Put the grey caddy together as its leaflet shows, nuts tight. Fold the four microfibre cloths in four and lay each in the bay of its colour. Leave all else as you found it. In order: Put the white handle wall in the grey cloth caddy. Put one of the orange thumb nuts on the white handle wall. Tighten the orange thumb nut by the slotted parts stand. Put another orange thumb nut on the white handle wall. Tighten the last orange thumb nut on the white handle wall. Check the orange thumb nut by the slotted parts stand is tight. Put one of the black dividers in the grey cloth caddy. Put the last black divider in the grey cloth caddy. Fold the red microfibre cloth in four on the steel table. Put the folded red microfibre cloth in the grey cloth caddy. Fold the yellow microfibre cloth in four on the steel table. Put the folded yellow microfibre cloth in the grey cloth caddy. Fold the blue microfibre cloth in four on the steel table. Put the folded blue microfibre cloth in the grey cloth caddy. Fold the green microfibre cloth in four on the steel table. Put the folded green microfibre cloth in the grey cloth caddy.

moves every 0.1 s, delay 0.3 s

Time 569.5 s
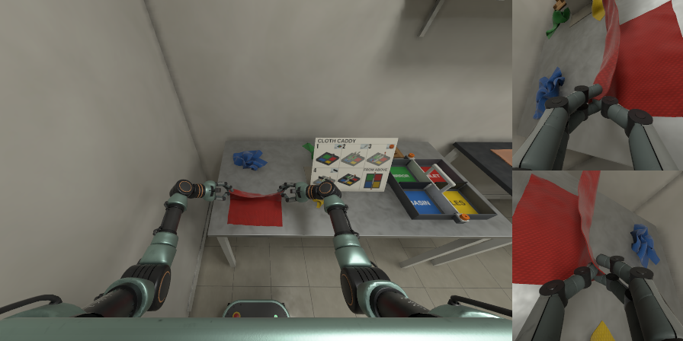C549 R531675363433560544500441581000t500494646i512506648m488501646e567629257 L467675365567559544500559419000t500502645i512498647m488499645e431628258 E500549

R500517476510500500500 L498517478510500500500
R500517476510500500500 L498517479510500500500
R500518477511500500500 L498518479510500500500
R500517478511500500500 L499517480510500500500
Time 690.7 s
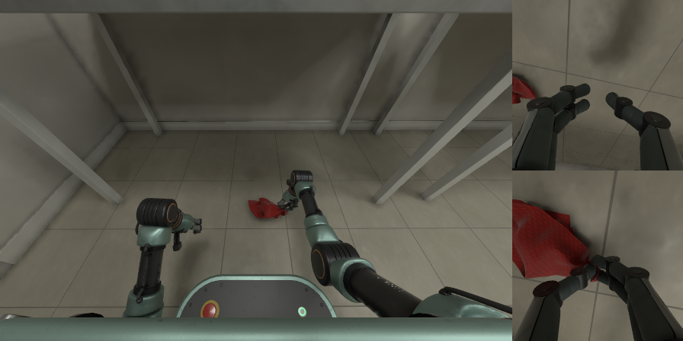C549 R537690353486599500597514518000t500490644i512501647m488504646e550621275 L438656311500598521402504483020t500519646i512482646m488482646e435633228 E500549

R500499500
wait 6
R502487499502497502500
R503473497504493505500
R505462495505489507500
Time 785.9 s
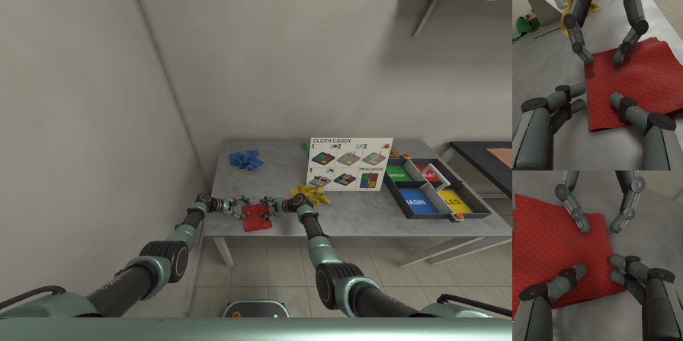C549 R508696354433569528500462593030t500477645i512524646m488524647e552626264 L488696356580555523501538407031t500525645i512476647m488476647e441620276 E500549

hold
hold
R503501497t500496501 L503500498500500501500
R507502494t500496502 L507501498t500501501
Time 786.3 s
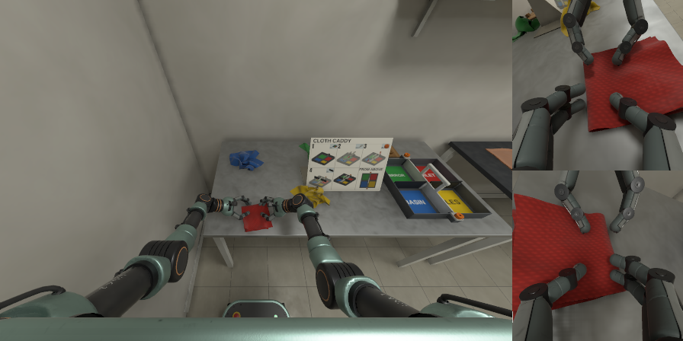C549 R508696354433569528500462593030t500477645i512524646m488524647e552626264 L488697356580556523501538407031t500524645i512476647m488476647e441620276 E500549

R510502491 L511501497
R512502489 L513500496t500503501
R513502488t500495501 L514500496500500500500
R513502488t500494501 L514500496t500504501
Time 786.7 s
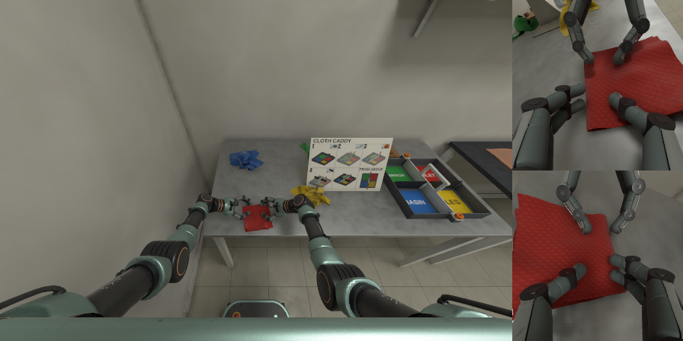C549 R510696353433569528500462593030t500477645i512524646m488524647e553627262 L490697356580556523500537407030t500523645i512476647m488476647e442620276 E500549

R512502489 L514500496t500504501
R512502489t500493501 L514500495t500504501
R512502488 L514500495t500505501
R512502488t500493502 L514501495
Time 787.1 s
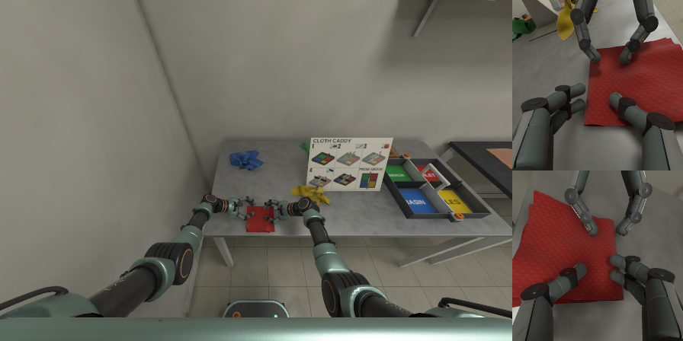C549 R514696349433569528500462593030t500477645i512524646m488524647e556629258 L495697355580556523500537407030t500524645i512476647m488476647e445621275 E500549

R512502488 L514501495
R512502488 L514501495
R512503488 L515501494
R511503489 L514501495t500504501
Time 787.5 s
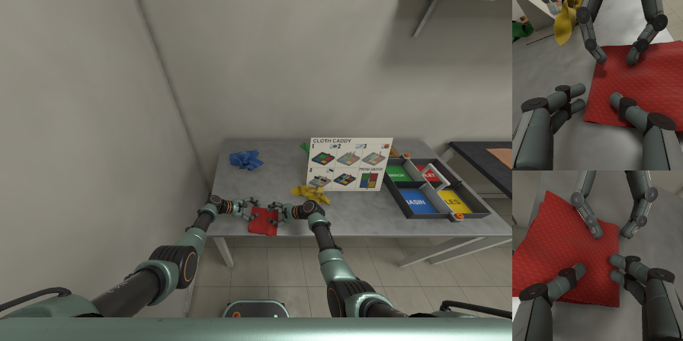C549 R519696346433569528500462593031t500475645i512524646m488524647e558630254 L501697354580556523500537407031t500525645i512476647m488476647e448622273 E500549

R510503491 L512501495
R507503493 L509501496
R504503494
R502503496
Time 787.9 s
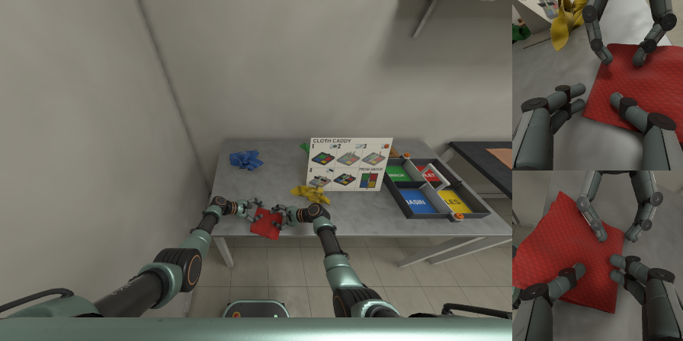C549 R523696343433569528500462593031t500475646i512524646m488524647e561631251 L506697353580556523500537407032t500525645i512476647m488476647e451622272 E500549

Rt500493501
Lt500504501
L501501498
R501503496 L501501497
R501502495 L501501496
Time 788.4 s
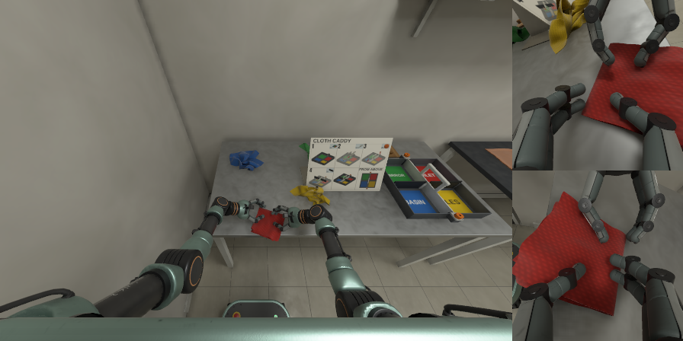C549 R523696342433569528500462593031t500476645i512524646m488524647e562631250 L507697352580556523500537407032t500525645i512476647m488476647e451622271 E500549

R501502494 L501501496
R501503494t500492501 L500501495
L500501496
Rt500492502
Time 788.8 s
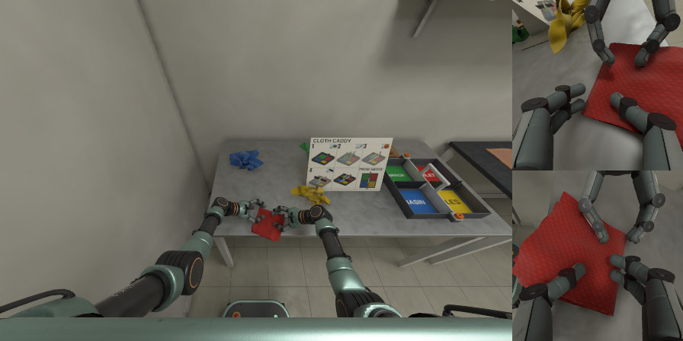C549 R524696341433569528500462593031t500475645i512524646m488524647e562631249 L507697351580556523500537407032t500525645i512476647m488476647e451623271 E500549

hold
hold
R503491495t500487501i500505500m500505500
R505481493t500486501
R506482486506500499500t500491500
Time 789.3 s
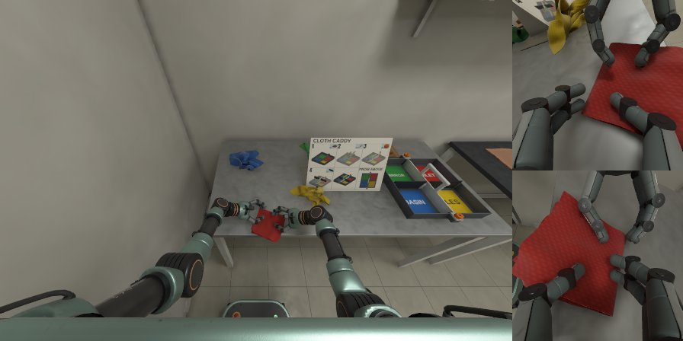C549 R524696341433569528500462593032t500475645i512524646m488524647e562632249 L507697351580556523500537407032t500525645i512476647m488476647e452623270 E500549

R506490479513501498500t500503499
R506498473516501498500t500507499
R506499473517501499500
R506500473517501499500
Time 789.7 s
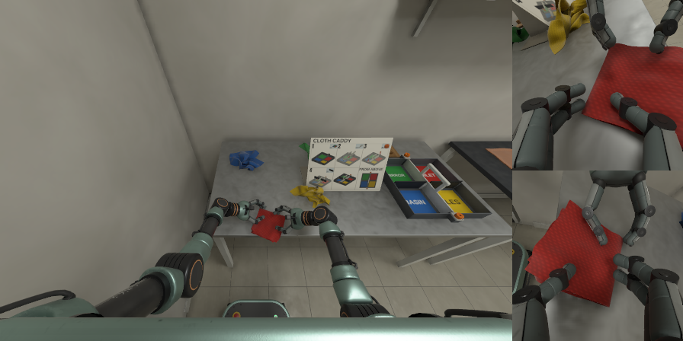C549 R526691337434568531499458591049t500462646i512528646m488528647e563632243 L507697351580556523500537407032t500525645i512476647m488476647e452623269 E500549

R505500474517501498500
R505501474517501498500
R505501474517501498500
R504505476516502499500
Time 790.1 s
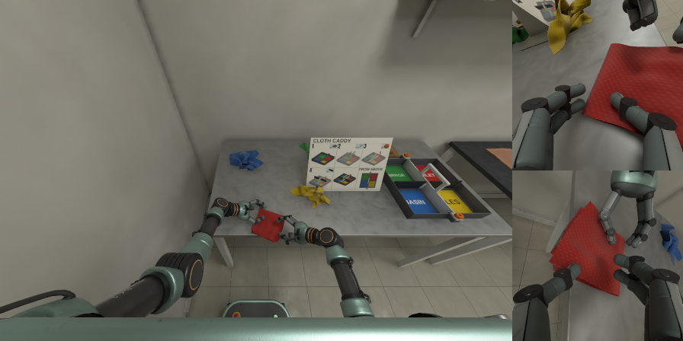C549 R528690325436559549499436576042t500469645i512529646m488529647e565632221 L507697351580556523500537407032t500525645i512476647m488476647e451623270 E500549

R500508477516503499500
R496514477516504498500 Lt500503501
R494518478516504497500
R493520479516504497500
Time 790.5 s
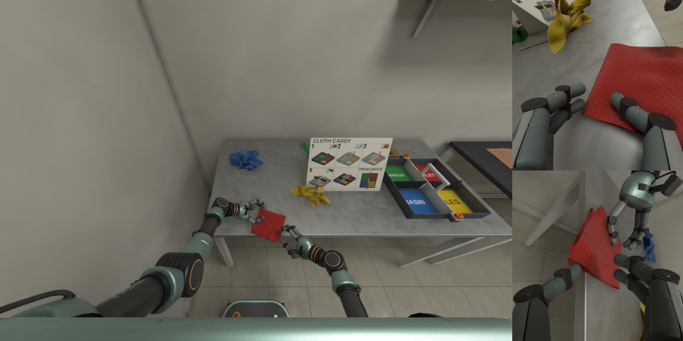C549 R530692316439547563500420560042t500469645i512529646m488529647e565629208 L507697351580556523500537407032t500525645i512476647m488476647e451623270 E500549

R493519480516504498500
R494516484514503498500
R496511488511502498500
R498506493
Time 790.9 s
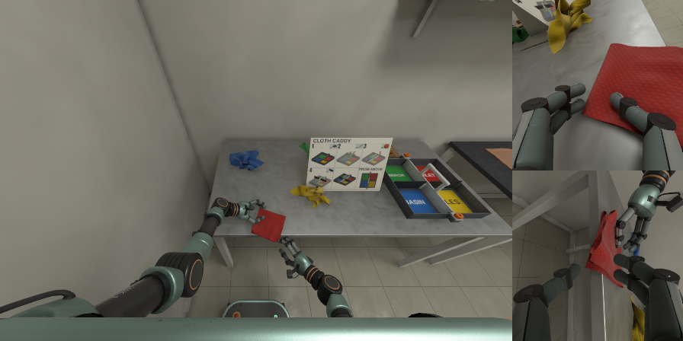C549 R528699309444536575500410543042t500469645i512529646m488529647e561628204 L507697351580556523500537407032t500525646i512476647m488476647e452623270 E500549

hold
R500499500501500500500
hold
hold
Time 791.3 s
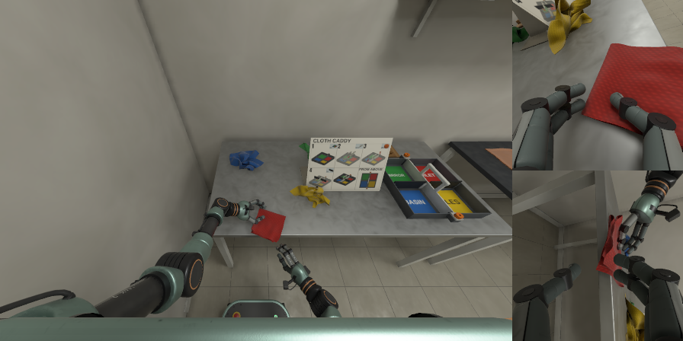C549 R527703305446527580499405532042t500469645i512529646m488529647e558628205 L507697351580556523500537407032t500525646i512476647m488476647e452623270 E500549

R497500508
R495502517
R494503523500501500500
R494503521
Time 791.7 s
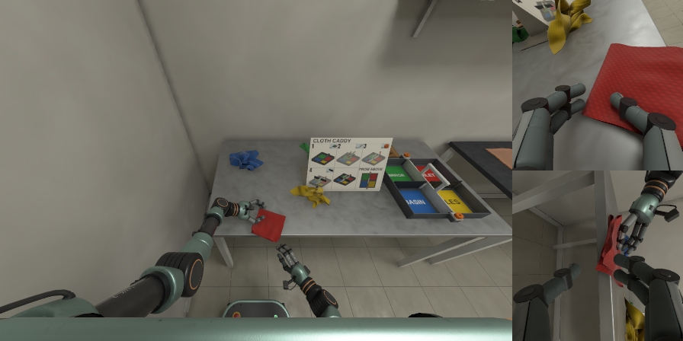C549 R526703306446527580499405531042t500469645i512529646m488529647e558628206 L507697351580556523500537407032t500525646i512476647m488476647e451623270 E500549

R493502521
R493502520
R490501519
R487498515
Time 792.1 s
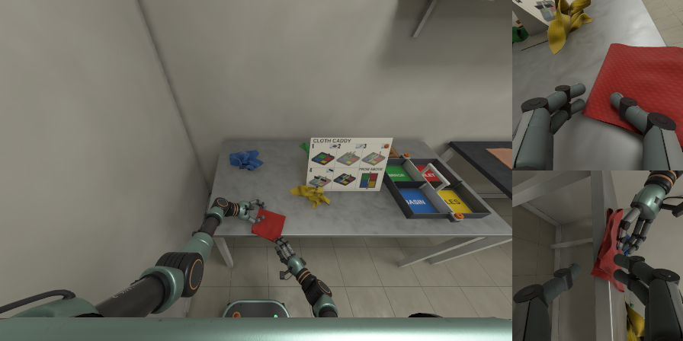C549 R524704314447527581500405531042t500469645i512529646m488529647e557630212 L507697351580556523500537407032t500525646i512476647m488476647e452623270 E500549

R490493508
R496488503
R500486499
R501486499
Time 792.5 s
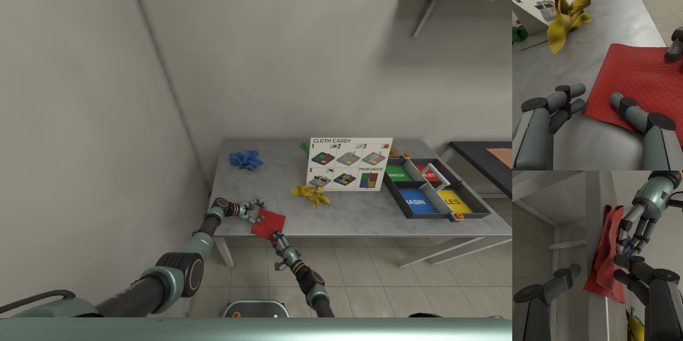C549 R520704321447527581500405531042t500469645i512529646m488529647e554632218 L507697351580556523500537407032t500525646i512476647m488476647e451623270 E500549

R500490499
hold
hold
hold
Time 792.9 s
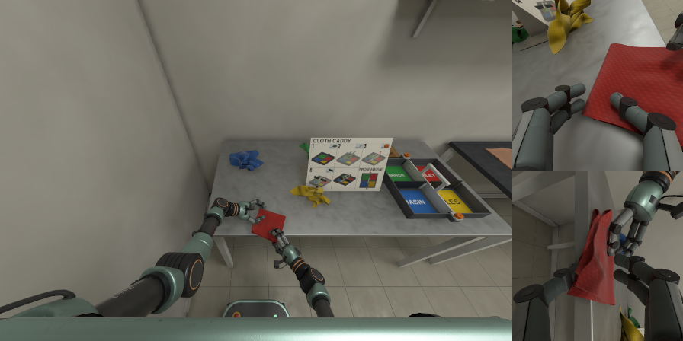C549 R519699321447527581499405531042t500469645i512529646m488529647e553631215 L507697351580556523500537407032t500525646i512476647m488476647e451623270 E500549

hold
Rt500504500i500497500m500497500 Lt500503500
R500500499t500503500i500498500
R500501499i500497500m500497500
Rt500502500i500499500
R500501499t500507499i500495499m500495499 Lt500503501
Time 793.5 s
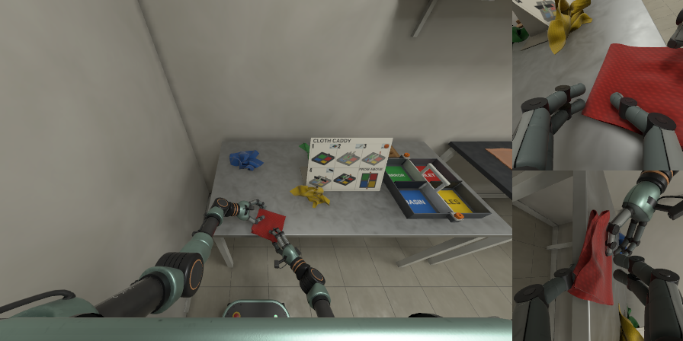C549 R519699321447527581499405531038t500472645i512527646m488527647e553631214 L507697351580556523500537407032t500525645i512476647m488476647e452623270 E500549

Rt500504500i500496500m500495500
Rt500504500i500496500
R500500500t500503501i500496501m500496501
R500501500t500504500i500496500m500496500
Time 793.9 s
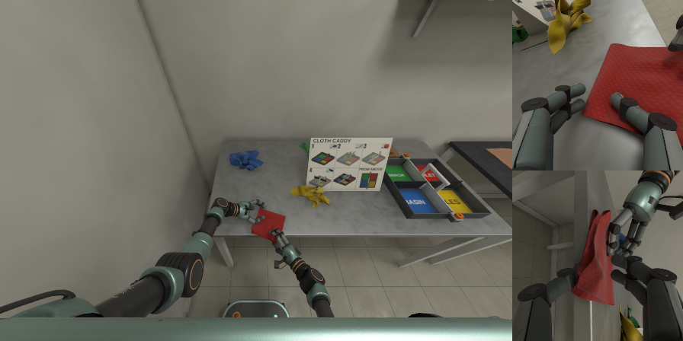C549 R519699321447527581499405531030t500476645i512523646m488523646e553631215 L507697351580556523500537407032t500525645i512476647m488476647e452623270 E500549

Rt500504500i500496500m500495500
R500501499t500505500i500495500m500494500
Rt500505500i500495500
Rt500502500i500499500m500499500
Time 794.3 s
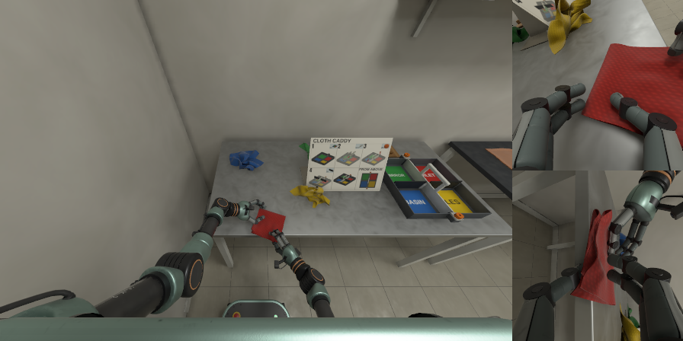C549 R519700321447527581499405531022t500480645i512519646m488518647e553631215 L507697351580556523500537407032t500525645i512476647m488476647e452623270 E500549

Rt500507498i500495499m500495499
R500499500t500512495i500492497m500491496
Rt500516493i500488496m500488495 Lt500503502
Rt500512495
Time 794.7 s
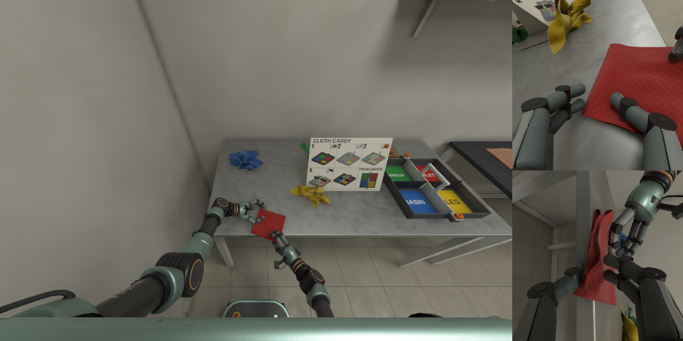C549 R519700321447527581499405531015t500483646i512516646m488514647e553631215 L507697351580556523500537407032t500525645i512476647m488476647e452623270 E500549

Rt500514494i500489496m500489496
Rt500514493m500488495 Lt500503501
Rt500515493
Ri500489495m500487495
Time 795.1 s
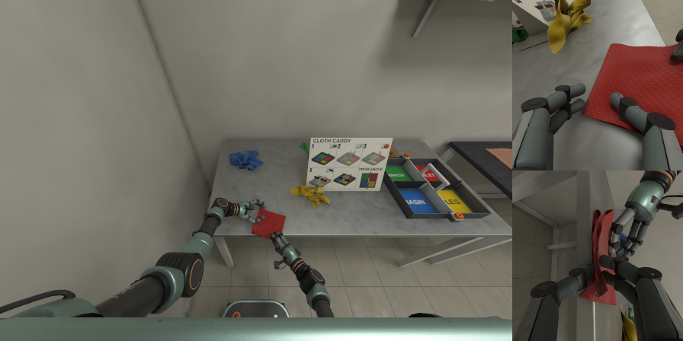C549 R520700321447527581499405531001t500491643i512509644m488509645e553631215 L507697351580556523500537407032t500525646i512476647m488476647e452623270 E500549

Lt500503500
hold
L500501499
L496493498
L491484496
L483476492t500501500
L477472488500500499500t500499500
L472473485499501499500t500498500
L471476484499501498500
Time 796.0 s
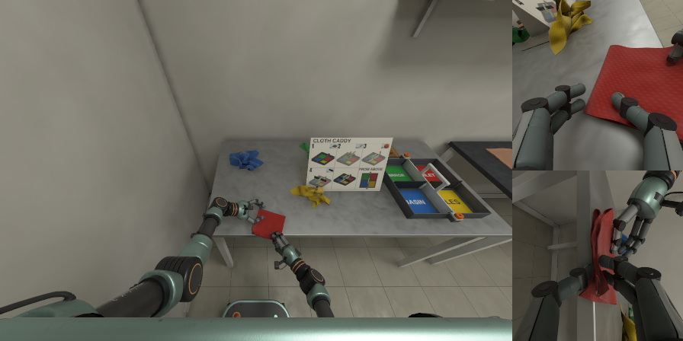C549 R519700321447527580499405531001t500491643i512509645m488509645e553631215 L505693350579556523500537407034t500527646i512476647m488476647e450626264 E500549

L469477483
L467477482499500498500
L468477483
L469478484499501498500
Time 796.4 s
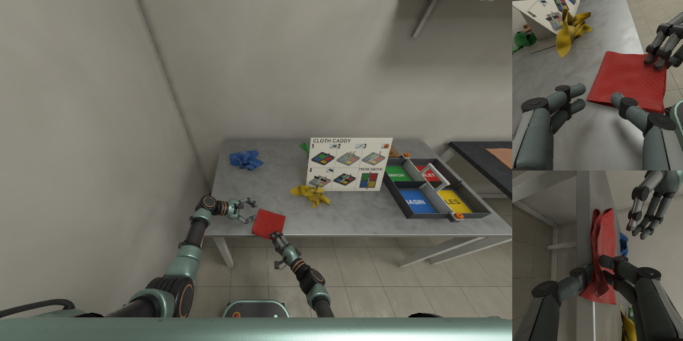C549 R520700321447527581499405531001t500491643i512509645m488509645e553631215 L493683344580556522500536407032t500526646i512476647m488476647e443631253 E500549

L474481486
L479484488499501499500
L488491493
L496496497
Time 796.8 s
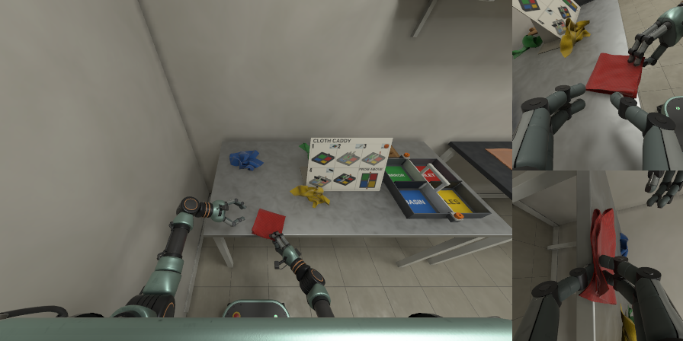C549 R520700321447527581499405531001t500491643i512509645m488509645e553631215 L480673337581555521500535406032t500525646i512476647m488476647e433632246 E500549

hold
hold
hold
hold
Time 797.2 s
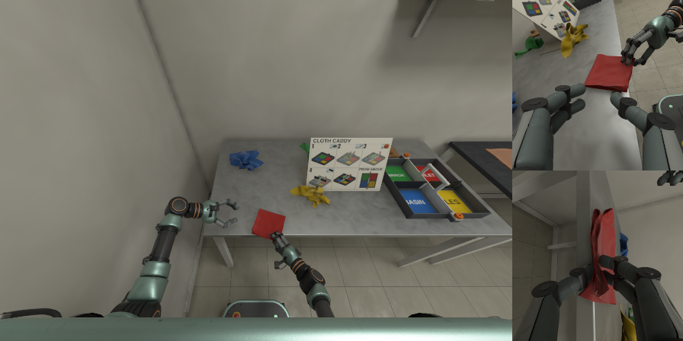C549 R520700321447527581499405531001t500491643i512509645m488509645e553631215 L476670335582554520500534406032t500525646i512476647m488476647e430632244 E500549

hold
L500500500
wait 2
L500499500
hold
R500497502499500501500
R499489505495500501500
R499481508492500501500
R500474512490500500500t500516492
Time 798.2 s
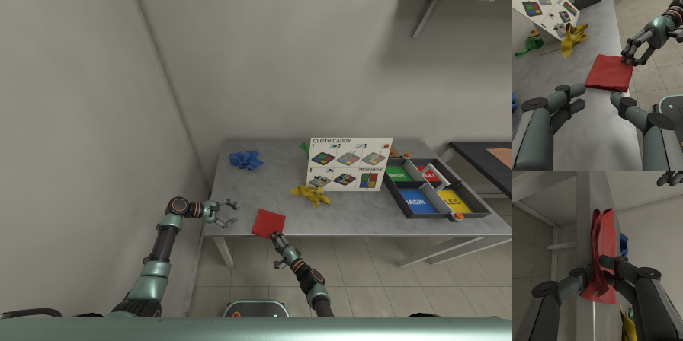C549 R520700321447527581499405531001t500491643i512509645m488509645e553631215 L476670335582554520500534406032t500525646i512476647m488476647e430632244 E500549

R500474510488500500500t500511495i500492497m500491496
R502471512487501500500t500505499i500496499m500496499
R503472513486501499500t500504499i500497499
R505473514485502499500
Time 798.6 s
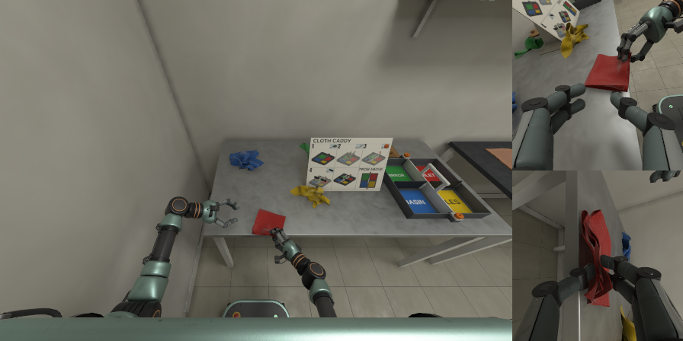C549 R519693324447536576500410543000t500491643i512509645m488508645e552630211 L476671335582554520500534406032t500525646i512476647m488476647e430632244 E500549

R505472515485502498500t500506498i500495498m500495498
R505473515485502498500
R505473515486503498500
R506473514486503498500
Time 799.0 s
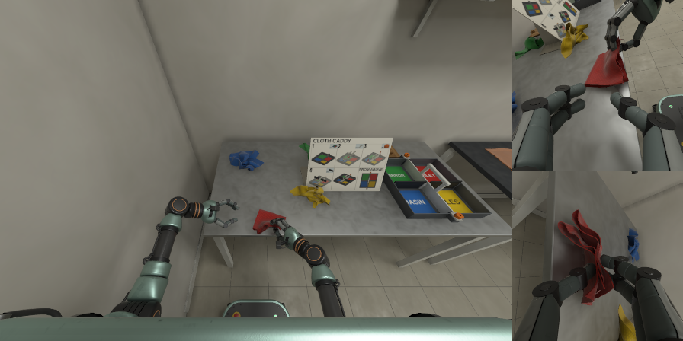C549 R521682330448551569500420560001t500490644i512510645m488508646e550630214 L476670335582554520500534406032t500525646i512476647m488476647e430632244 E500549

R507473514486503498500m500494498
R511475514486502497500
R514477513486502495500
R517478513486503494500
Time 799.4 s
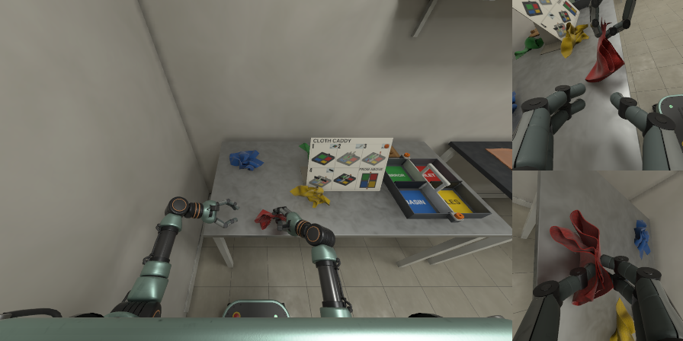C549 R522673335452564560500431573001t500491644i512510645m488508646e549631220 L476671335582554520500534406032t500525646i512476647m488476647e430632244 E500549

R517478513487503494500
R516479512487503495500t500507497
R516479512487503495500
R516477513487503494500t500508497i500494498m500494498
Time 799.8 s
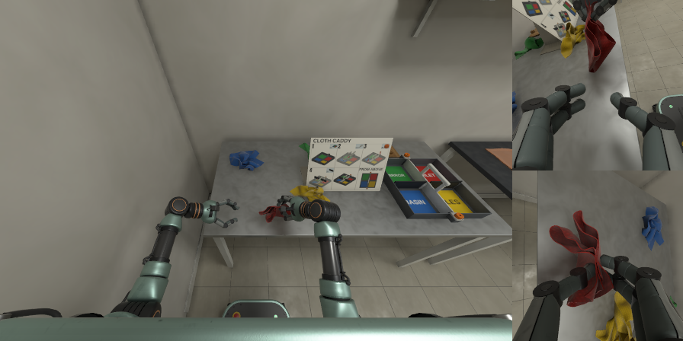C549 R528663340458577548499447585001t500490644i512510645m488508646e550633234 L476671335582554520500534406032t500525646i512476647m488476647e430632244 E500549

R515479512487502494500t500507497
R513482510489502495500
R510486508491502497500
R506492503495501498500
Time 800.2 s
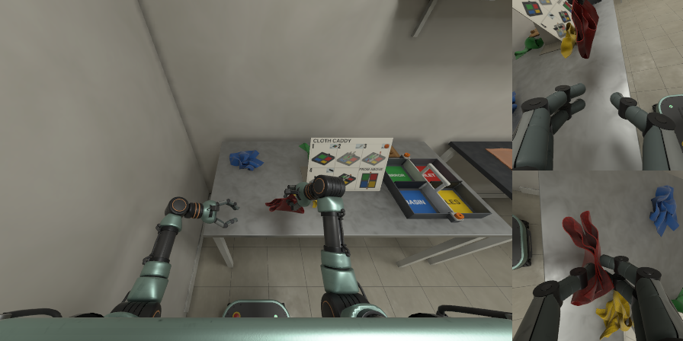C549 R535654346468589532499466594001t500491644i512510645m488508646e554630255 L476670335582554520500534406032t500525646i512476647m488476647e430632244 E500549

hold
R500499499
hold
R500499499
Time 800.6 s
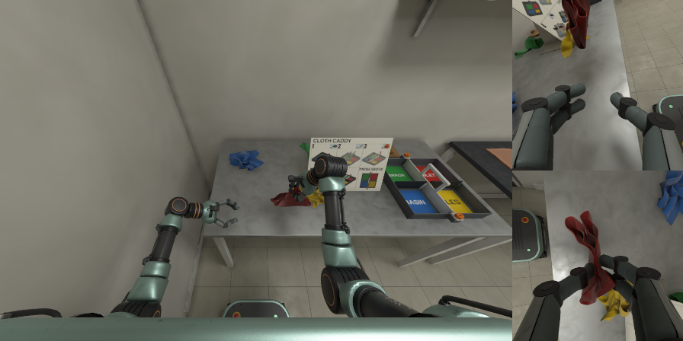C549 R539650349472593523500476597001t500491644i512509646m488508646e555627262 L476671335582554520500534406032t500525646i512476647m488476647e430632243 E500549

hold
hold
hold
hold
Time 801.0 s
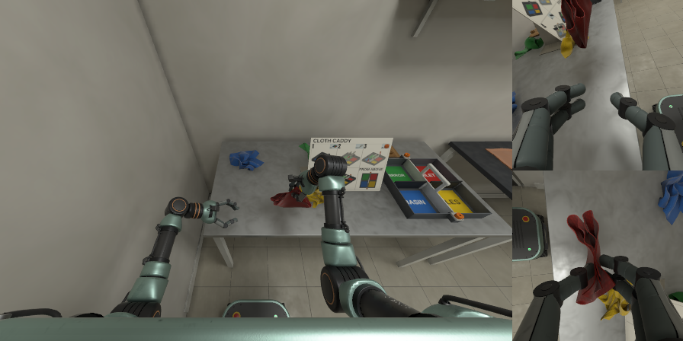C549 R539650349472593523500476597001t500491644i512509646m488508646e555627262 L476671335582554520500534406032t500525646i512476647m488476647e430632244 E500549

R500499499
hold
hold
hold
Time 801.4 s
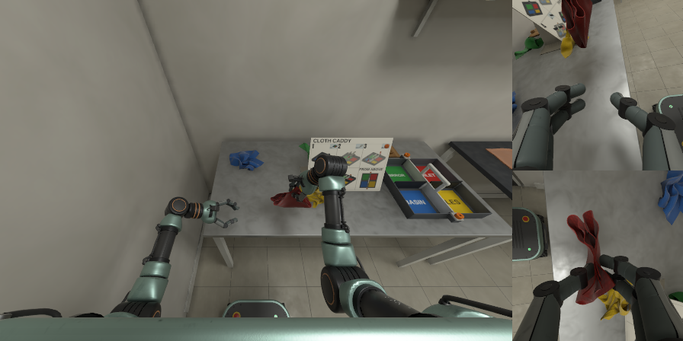C549 R539650349472593523500476597001t500491644i512509646m488508646e555627262 L476670335582554520500534406032t500525646i512476647m488476647e430632244 E500549

R500495499e501496501 L500496499e500496501
R500488499e501489501 L500489499e500489501
R500481499e501482501 L500482499e500482501
R500480499e501480500 L500480499e500480501
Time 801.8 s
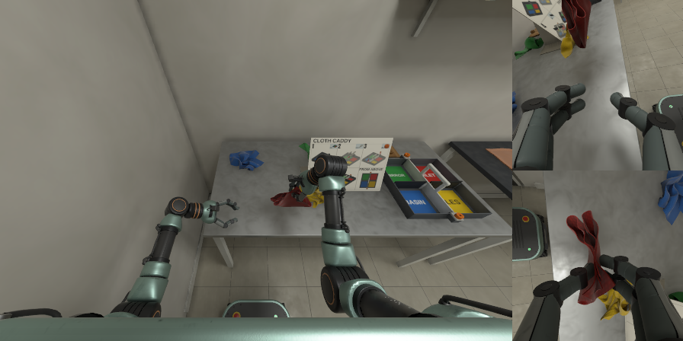C549 R539650349472593523500476597001t500491644i512509646m488508646e555627262 L476670335582554520500534406032t500525646i512476647m488476647e430632244 E500549

R500485498e501485500 L500485499e500485501
L500493499
hold
hold
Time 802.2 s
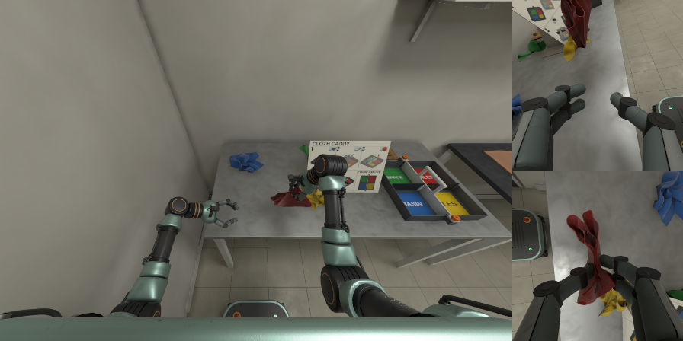C549 R539650349472593523500476597001t500491644i512509646m488508646e555627262 L476671335582554520500534406032t500525646i512476647m488476647e430631244 E500549

hold
hold
R504498496500498500500 L496497496502503503500
R509499494500496499500 L492495493503506507500
